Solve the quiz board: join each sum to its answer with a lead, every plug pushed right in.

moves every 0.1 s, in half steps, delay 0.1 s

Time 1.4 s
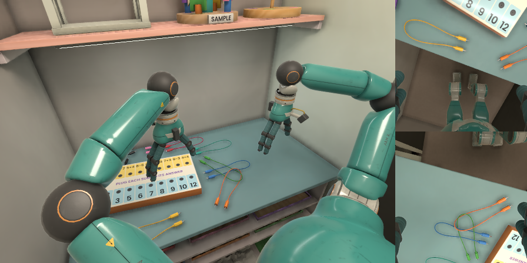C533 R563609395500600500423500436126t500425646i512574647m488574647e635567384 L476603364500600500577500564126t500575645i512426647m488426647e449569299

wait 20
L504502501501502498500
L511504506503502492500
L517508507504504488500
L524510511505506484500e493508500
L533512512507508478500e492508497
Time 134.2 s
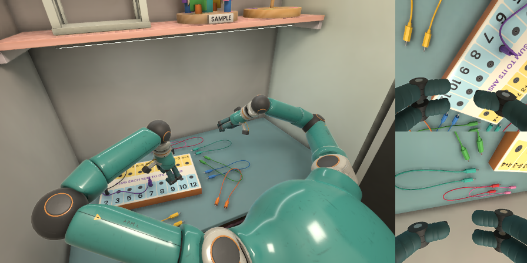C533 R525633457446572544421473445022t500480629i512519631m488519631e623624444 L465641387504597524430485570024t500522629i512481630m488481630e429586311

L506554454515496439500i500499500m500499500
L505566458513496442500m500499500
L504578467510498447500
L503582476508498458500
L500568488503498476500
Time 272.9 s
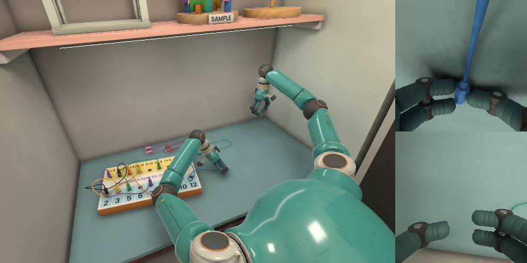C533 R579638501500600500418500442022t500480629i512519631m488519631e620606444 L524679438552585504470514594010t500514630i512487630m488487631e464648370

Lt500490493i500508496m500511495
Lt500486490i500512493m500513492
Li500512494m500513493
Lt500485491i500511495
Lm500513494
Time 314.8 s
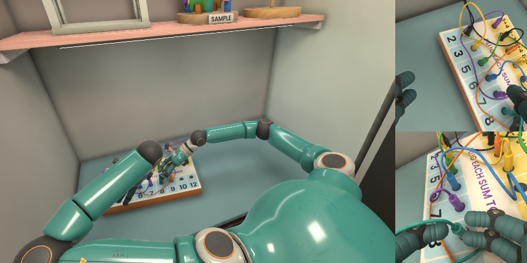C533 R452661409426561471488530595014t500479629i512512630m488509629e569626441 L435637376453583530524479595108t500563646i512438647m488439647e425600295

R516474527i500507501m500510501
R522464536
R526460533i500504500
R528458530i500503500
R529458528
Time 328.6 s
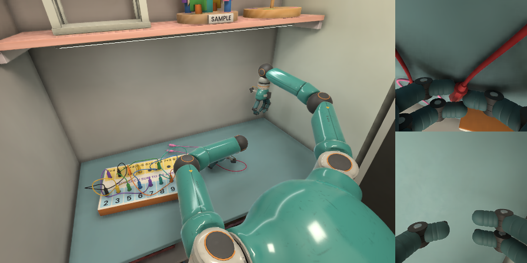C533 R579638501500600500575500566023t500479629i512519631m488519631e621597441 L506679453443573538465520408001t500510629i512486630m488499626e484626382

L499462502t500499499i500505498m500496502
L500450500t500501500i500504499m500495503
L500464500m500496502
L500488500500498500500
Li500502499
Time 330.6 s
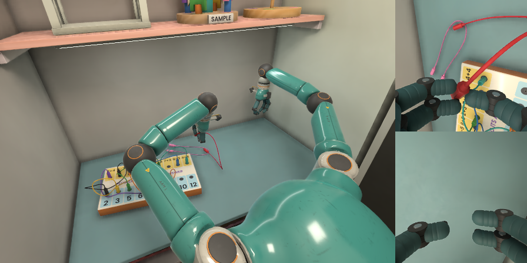C533 R579638501500600500575500566023t500479629i512519631m488519631e621597441 L493628440488588546527548417005t500512629i512488631m488493630e451600362

L445498505498486432500
L441500510494490435500e460546463
L441502515491492435500
R500500500 L440504516489494436500
L442506517487496439500
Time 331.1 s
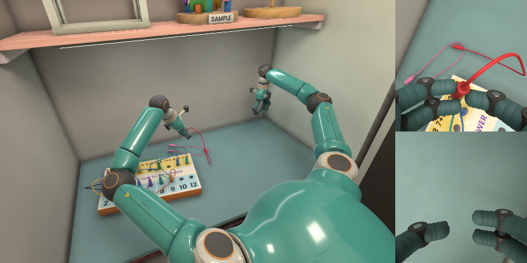C533 R579638501500600500575500566023t500479629i512519631m488519631e621598441 L479627441537581545560516422005t500512629i512488631m488493630e437613351

L446510518486500444500
L450510518485502450500
L457512515486504458500
L469510511489504469500
L483508508493502481500
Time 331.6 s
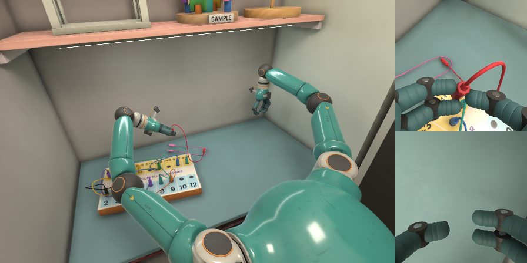C533 R579638501500600500575500566023t500479629i512519631m488519631e621598441 L465628446573558535557475422005t500512629i512488631m488493630e442620358

hold
hold
L498500499
L498500496
L489500481500502504500
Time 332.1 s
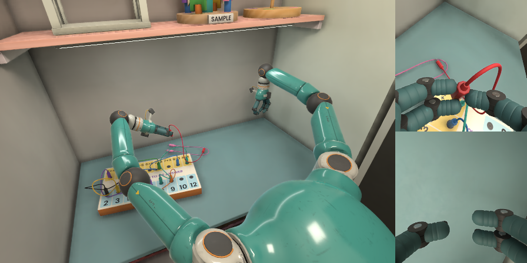C533 R579638501500600500575500566023t500479629i512519631m488519631e621598441 L463629447578553533554468422005t500512629i512488631m488493630e445619361

L480502464499504509500
L476508456500510514500
L476520459500514519500
L486544474499512516500
L496566488500508512500e489522488
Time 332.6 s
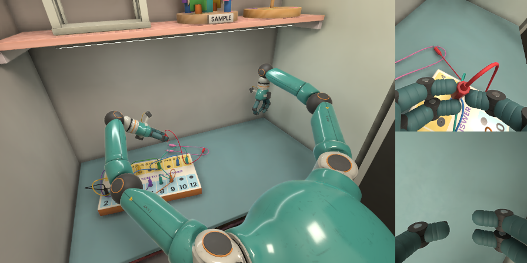C533 R579638501500600500575500566023t500479629i512519631m488519631e621598441 L458632438574561528552474419005t500512629i512488631m488493630e440620355

L499576497498504506500
L498578499
L500580500500500500500
L500574500
L500560500
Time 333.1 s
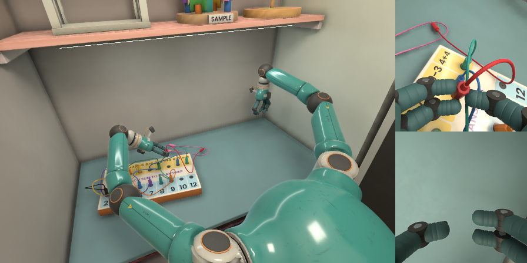C533 R579638501500600500575500566023t500479629i512519631m488519631e621597441 L458652436572565525550476417005t500512629i512488631m488493630e438630352

L500542500
L500522500
hold
L500500500
hold
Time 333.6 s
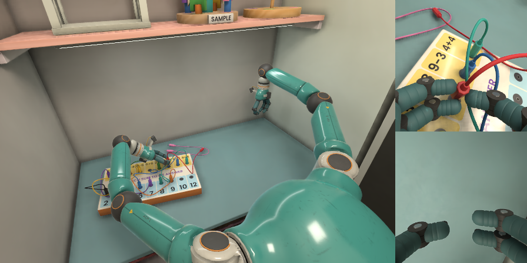C533 R579638501500600500575500566023t500479629i512519631m488519631e621597441 L458662436572565525550476417005t500512629i512487631m488493630e439635352

hold
hold
hold
hold
hold
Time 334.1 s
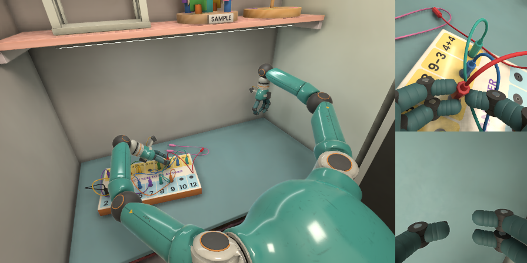C533 R579638501500600500575500566023t500479629i512519631m488519631e621597441 L458662436572565525550476417005t500512629i512487631m488493630e439635352

hold
hold
hold
hold
L499504497
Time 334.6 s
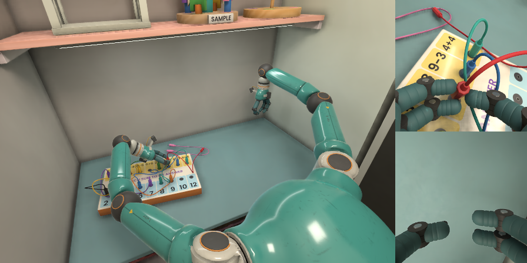C533 R579638501500600500575500566023t500479629i512519631m488519631e621597441 L458662436572565525550476417005t500512629i512487631m488493630e439635352

L499508494
L499508497
L500508500t500497499i500503499m500501500
L500508500498500503500t500495498i500505498m500503499
L500508500496500510500t500492496i500507497m500505498
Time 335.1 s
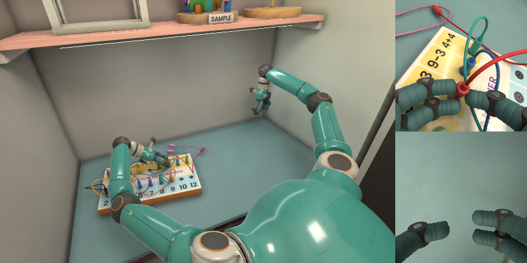C533 R579638501500600500575500566023t500479629i512519631m488519631e621597441 L457663436572565525550476417005t500512629i512487631m488493630e438636351

L500506500495500516500i500508496
L500506500493500522500t500492495m500503498
L500506500494500525500i500509496m500502499
L501506498493500526500
L501506498493500526500t500490494i500511495m500502499
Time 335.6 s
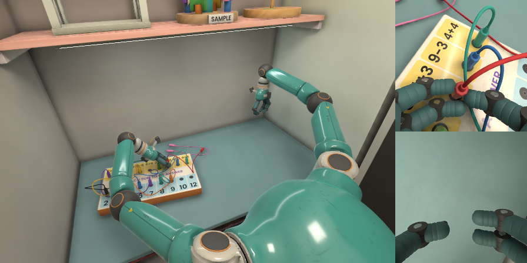C533 R579638501500600500575500566023t500479629i512519631m488519631e621597441 L457665436560577521554480418002t500511629i512487631m488498627e438633351

L500504500494500525500t500489493i500512494m500503498
L500504500495500516500t500487492i500514493m500504498e501482503
Lt500486491i500515492m500505498
Lt500484490i500517491m500506497
Lt500484488i500518490m500506496
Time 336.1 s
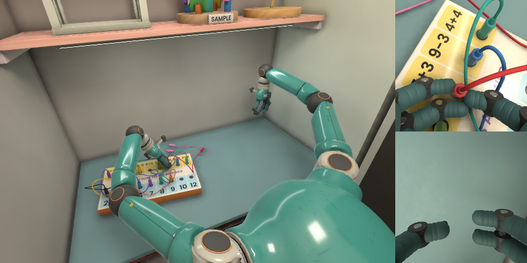C533 R579638501500600500575500566023t500479629i512519631m488519631e621597441 L458665435547587518557486419000t500510629i512486632m488501627e438629352

L497504501500500500500t500483488i500519490m500506496
L498506499506500499500
L499508497509500496500
L498514496507500497500
L498520499
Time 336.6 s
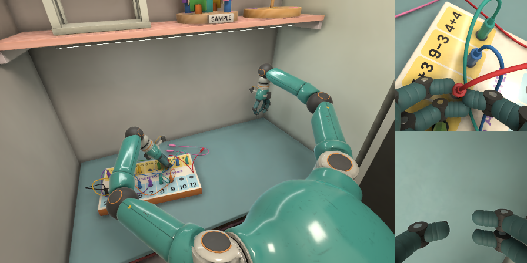C533 R579638501500600500575500566023t500479629i512519631m488519631e621597441 L458665435548585521557488418000t500510629i512486632m488502627e437630350

L498524499
L498524499
hold
L497520501t500484489i500518490
L497514501t500492494i500512493m500497499
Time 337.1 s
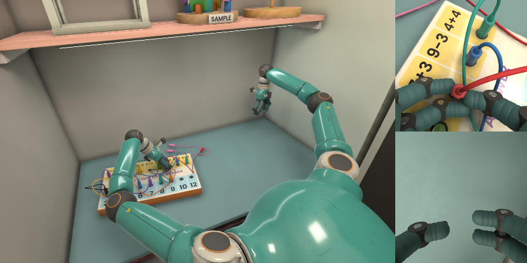C533 R579638501500600500575500566023t500479629i512519631m488519631e621597441 L458667435548585522556490418000t500509628i512486632m488502627e436631349

L496510500t500507500i500497497m500485502
L496504500t500519501i500488499m500473504
L498494499t500520502i500486500m500478504
L502478501t500518502i500488501m500483502
L500474500502500497500t500512501i500494500
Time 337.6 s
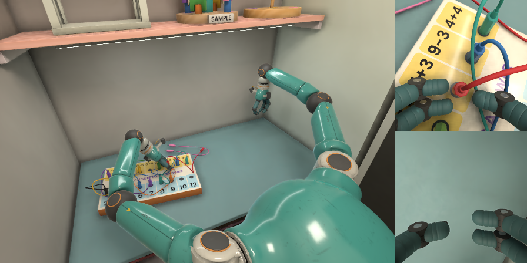C533 R579638501500600500575500566023t500479629i512519631m488519631e621597441 L457668435548585521557489418021t500520629i512480630m488484630e436631349

L497478505502500478500t500504500i500498500m500495500
L494484510501502458500t500498500
L494488513501502451500t500496500
L495488511501502453500t500496500
L498492506502502471500t500498500
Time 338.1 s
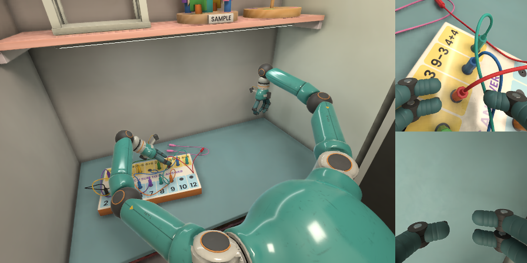C533 R579638501500600500575500566023t500479629i512519631m488519631e621597441 L457661437568570522551476418042t500531630i512472631m488472631e440632354

L501498503
hold
hold
hold
hold
R486500496503490499500 L491482492
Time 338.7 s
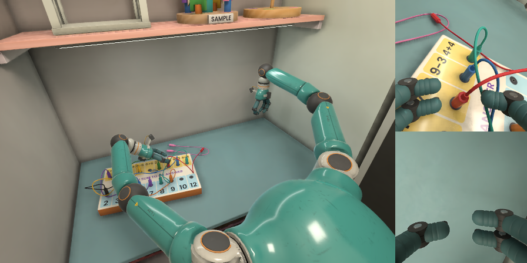C533 R579638501500600500575500566023t500479629i512519631m488519631e621597441 L457660438577560522547470417041t500529630i512472631m488472631e443632357

R468502491505478496500 L481460481
R438502482508460491500 L467428467
R413504473512448489500 L456406458
R397506468513442487500 L454396454499500502500
R393508467510442485500e438490508 L457402449497500508500t500496500i500504500m500504500e477438473
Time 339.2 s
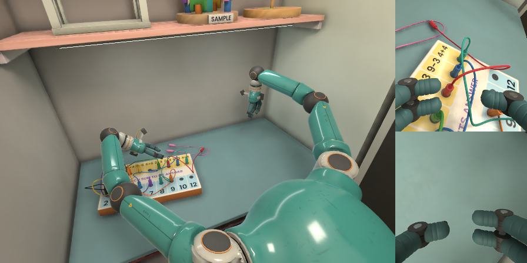C533 R566639497505600507554492584023t500479629i512519631m488519631e617597442 L450646431576561522547471417041t500529630i512472631m488472631e438626353

R394510468508446484500 L461430430493500526500t500495500i500505500m500505500
R401512470508450484500 L463460410488500542500i500505500m500505500
R399516469506450483500 L461478397486500548500t500497500i500505500m500505500e455466410
R394520468505448482500 L459488389485500550500i500505500m500505500
R393526467506448480500 L457498385484502551500t500498500
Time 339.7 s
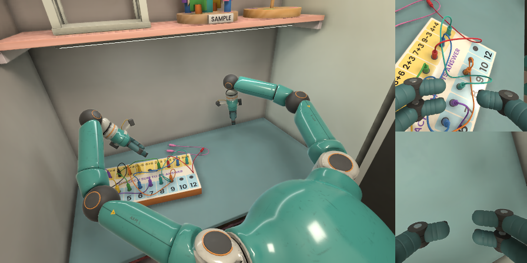C533 R538642488514597520503480598023t500479629i512519631m488519631e597596444 L439629410557581517555479419030t500524630i512477631m488477631e429614336

R394530468504448479500e400508482 L459506386484502551500t500497500m500502500e480450390
R401538470502450478500e399514476 L462516388485500550500t500500499
R401546470503450476500e397522468 L462526388485500550500t500496498i500504499m500504499
R412560475503452476500e404534468 L472536421487502539500t500500499i500501500m500501500
R424574478501456477500e416542465 L484538454491502525500t500496499i500503499m500503499
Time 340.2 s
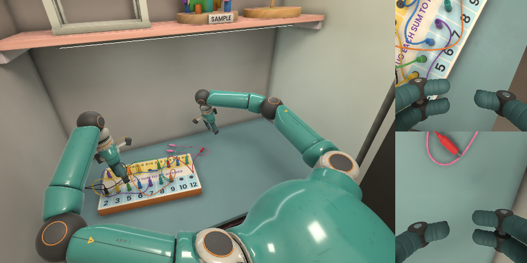C533 R510652480522592532453482586023t500479629i512519631m488519631e569600438 L426633378512599504562496421023t500522629i512481630m488482630e423604307

R452572486501470484500 L495526482497500512500t500500501i500499500m500498500
R477552495502486494500
R494530498501494498500
hold
hold
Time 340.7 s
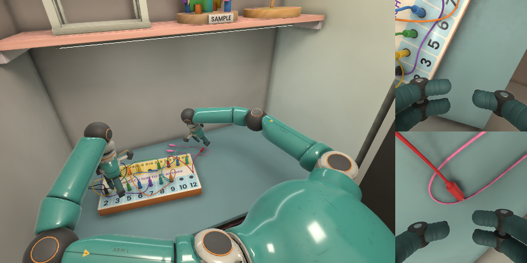C533 R498667476525589538431489572023t500479629i512519631m488519631e556609433 L424639372500600501562501421022t500520629i512482630m488481630e423604301

hold
R500512500501498498500
R498524499504496498500
R497532498509494496500
R495532497512492496500
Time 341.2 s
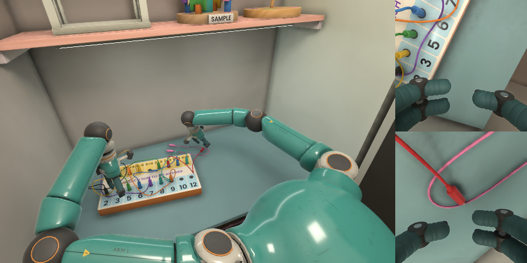C533 R498670476525588540430488570023t500479629i512519631m488519631e556610433 L424638372500600501562501421022t500520629i512482630m488481630e423604301

R498532496508492495500
R499530497505496496500
R500528500
R499524502
hold
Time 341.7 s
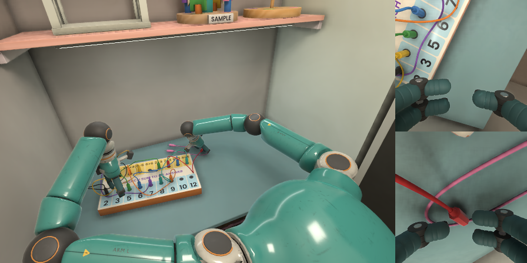C533 R498678475526585547426486566023t500479629i512519631m488519631e555614433 L424638372500600501562501421022t500520629i512482630m488481630e423604301

R500504500
Rt500504500i500496500m500495500
Rt500505500i500495500
Ri500495500m500494500
Rt500503500i500495500m500494500
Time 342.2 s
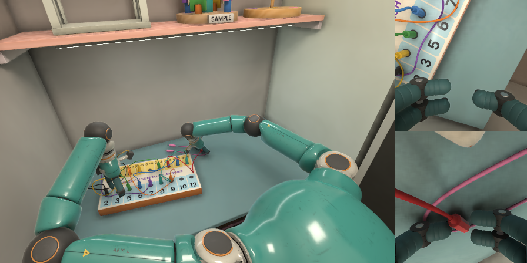C533 R498680476526585547426486566017t500482629i512517631m488516631e555615433 L424638372500600501562501421022t500520629i512482630m488481630e423604301

Rt500503500i500495500
Rt500503500m500499500
Rt500504500
Rt500503498i500497498m500496498
Rt500506495i500494496m500493496
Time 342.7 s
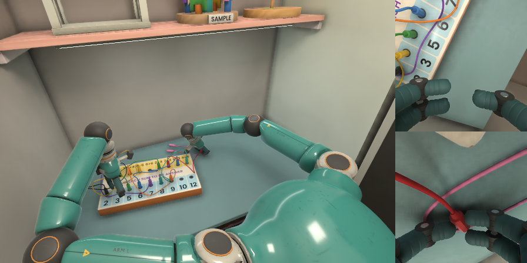C533 R498680476526585547426486566008t500486630i512511631m488511631e555615433 L424638372500600501562501421022t500520629i512482630m488481630e423604301

Rt500503496i500495496m500495497
Rt500504497i500494497m500497499
Rt500503499m500499501
hold
R500498500t500503499i500495498m500500501
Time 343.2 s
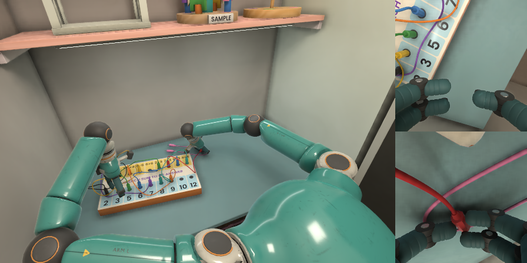C533 R498680476526585547426486566005t500487629i512512631m488506628e555615433 L424638372500600501562501421022t500520629i512482630m488481630e423604301

R500494500t500502499
R500488500i500496499m500501501
R501480498t500501499
R499464497m500501500
R498450499i500497498m500501500e502468497
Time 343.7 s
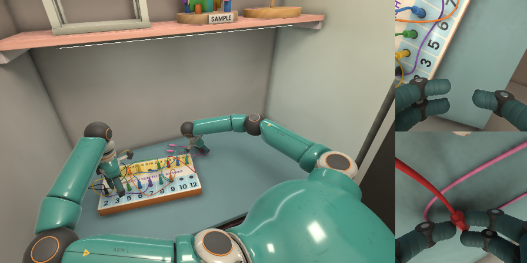C533 R498677475526585547426486566005t500486630i512511631m488506630e555614433 L424638372500600501562501421022t500520629i512482630m488481630e423604301

R500464500
R502488501
hold
hold
R498480499
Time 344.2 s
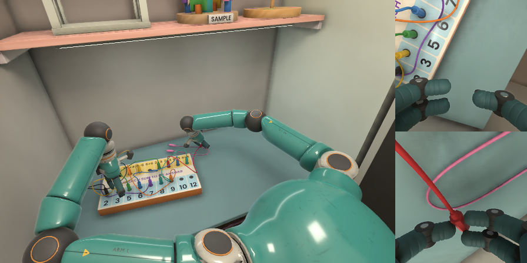C533 R498671475526585547426486566006t500486630i512511631m488507630e556610433 L424639372500600501562501421022t500520629i512482630m488481630e423604301

R498454496501500503500
R495420492501502510500
R494394487500506519500
R489386476499512528500e528438501
R484390466496516536500e529438499
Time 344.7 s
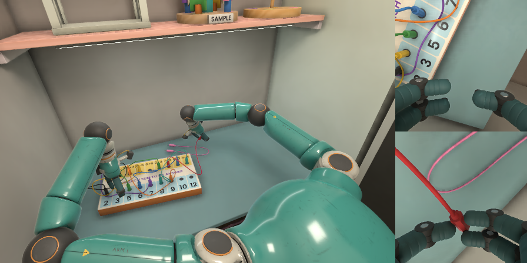C533 R497658474522586547428482567006t500486630i512511631m488507630e559602433 L424638372500600501562501421022t500520629i512482630m488481630e423604301

R476396456494520543500e536446499
R470402447492522550500e539456501
R466418438489526555500e539468506
R464434434485528557500e540478509
R462450433479526555500
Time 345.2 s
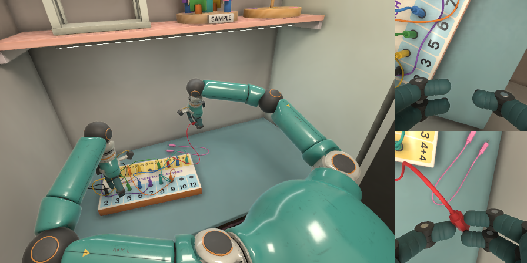C533 R489627461490591539457460581006t500486630i512511631m488507630e569588434 L424638372500600501562501421022t500520629i512482630m488481630e423604301

R461462435474526555500
R461476435473526554500
R460486432469526552500
R460498432465524551500
R459508434462522549500e523532519
